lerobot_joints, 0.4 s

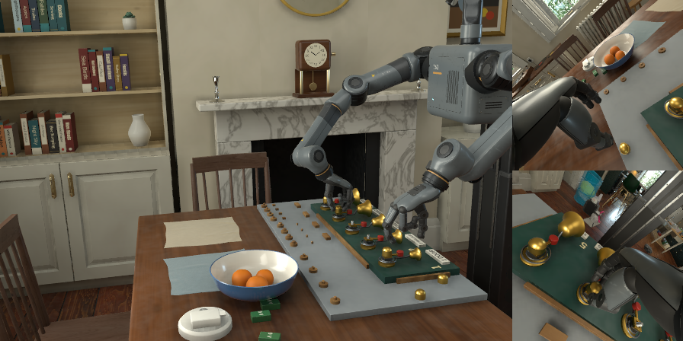R joints 76 16 -118 43 -46 83 22, 477 -55 86, 0 -1 -100, -100 -9 0, 20, tips 17 28 123, 25 64 125, 6 64 125, -13 40 66. L joints 12 103 -59 110 23 -12 79, 473 476 182, 0 0 -100, -100 -4 0, 63, tips 17 -7 124, 27 -86 125, 6 -87 125, -13 -40 67. Torso joints 763. Base. Camera 1011 1602 654, -14 -96 -24, -99 15 -3
{"right_j1.pos": 75.8, "right_j2.pos": 16.4, "right_j3.pos": -117.9, "right_j4.pos": 42.6, "right_j5.pos": -46.0, "right_j6.pos": 83.4, "right_j7.pos": 22.5, "right_grip.pos": 21, "right_thumb_x.pos": 16.6, "right_thumb_y.pos": 27.8, "right_thumb_z.pos": 123.3, "right_index_x.pos": 25.1, "right_index_y.pos": 64.3, "right_index_z.pos": 124.7, "right_middle_x.pos": 5.6, "right_middle_y.pos": 64.3, "right_middle_z.pos": 124.7, "right_ring_x.pos": -13.1, "right_ring_y.pos": 40.1, "right_ring_z.pos": 66.0, "left_j1.pos": 12.0, "left_j2.pos": 103.5, "left_j3.pos": -59.4, "left_j4.pos": 110.4, "left_j5.pos": 22.8, "left_j6.pos": -12.3, "left_j7.pos": 79.0, "left_grip.pos": 65, "left_thumb_x.pos": 17.0, "left_thumb_y.pos": -7.1, "left_thumb_z.pos": 123.6, "left_index_x.pos": 27.1, "left_index_y.pos": -86.0, "left_index_z.pos": 124.9, "left_middle_x.pos": 5.6, "left_middle_y.pos": -87.0, "left_middle_z.pos": 125.0, "left_ring_x.pos": -13.1, "left_ring_y.pos": -40.5, "left_ring_z.pos": 66.7, "t1.pos": 762.7, "forward.pos": 0.0, "left.pos": 0.0, "turn_left.pos": 0.0}

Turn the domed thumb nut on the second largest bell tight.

{"right_j1.pos": 70.4, "right_j2.pos": 33.1, "right_j3.pos": -110.1, "right_j4.pos": 59.5, "right_j5.pos": -37.2, "right_j6.pos": 61.7, "right_j7.pos": 54.6, "right_grip.pos": 3, "right_thumb_x.pos": 20.0, "right_thumb_y.pos": 53.0, "right_thumb_z.pos": 114.1, "right_index_x.pos": 24.0, "right_index_y.pos": 48.6, "right_index_z.pos": 119.8, "right_middle_x.pos": 5.6, "right_middle_y.pos": 52.5, "right_middle_z.pos": 119.2, "right_ring_x.pos": -13.2, "right_ring_y.pos": 40.1, "right_ring_z.pos": 60.8, "left_j1.pos": 12.1, "left_j2.pos": 103.4, "left_j3.pos": -59.5, "left_j4.pos": 110.3, "left_j5.pos": 22.8, "left_j6.pos": -12.3, "left_j7.pos": 78.9, "left_grip.pos": 66, "left_thumb_x.pos": 17.1, "left_thumb_y.pos": -7.1, "left_thumb_z.pos": 123.6, "left_index_x.pos": 27.2, "left_index_y.pos": -85.8, "left_index_z.pos": 124.9, "left_middle_x.pos": 5.6, "left_middle_y.pos": -87.7, "left_middle_z.pos": 124.9, "left_ring_x.pos": -13.3, "left_ring_y.pos": -40.4, "left_ring_z.pos": 66.1, "t1.pos": 762.7, "forward.pos": 0.0, "left.pos": 0.0, "turn_left.pos": 0.0}
